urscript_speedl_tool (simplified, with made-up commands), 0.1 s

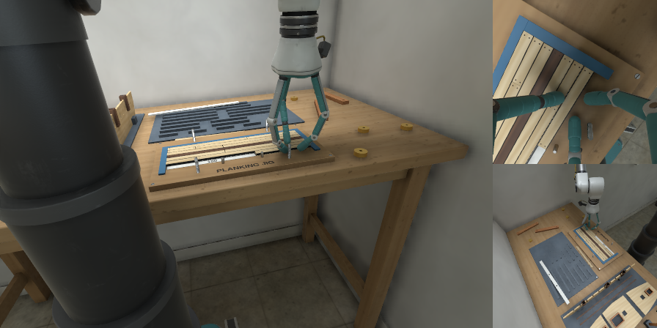R 81 223 473, -1 100 8, 22 8 -97, 26, tips 0 -21 199, 16 10 199, -16 9 199. Base. Camera 1070, -3 49 87, 100 6 0

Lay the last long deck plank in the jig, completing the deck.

speedl(in_tool([-0.001, 0.000, -0.006, 0.00, 0.00, 0.00]), a=5)
rq_move(215)
set_thumb([0.000, 0.000, 0.000])
set_index([-0.011, -0.008, -0.003])
set_middle([0.010, -0.006, -0.003])
set_base([0.000, 0.000, 0.00])
